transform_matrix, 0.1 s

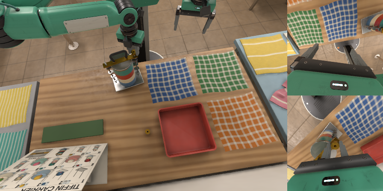R 375 -48 241, 0 0 -100, 46 89 0, 28. L 376 208 330, 0 -1 -100, -36 -93 1, 110. Base. Camera 816 -29 763, -36 -1 -93, 14 99 -6
right matrix: -0.886 0.464 -0.002 0.375 0.464 0.886 0.001 -0.048 0.002 0.000 -1.000 0.241; gripper: 0.028
left matrix: 0.935 -0.356 -0.003 0.376 -0.356 -0.935 -0.008 0.208 0.000 0.009 -1.000 0.330; gripper: 0.110
base: 0.000 0.000 0.000

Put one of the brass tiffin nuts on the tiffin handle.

right matrix: -0.787 0.617 -0.002 0.374 0.617 0.787 0.001 -0.048 0.002 -0.001 -1.000 0.239; gripper: 0.023
left matrix: 0.935 -0.356 -0.003 0.375 -0.356 -0.935 -0.008 0.208 0.000 0.009 -1.000 0.330
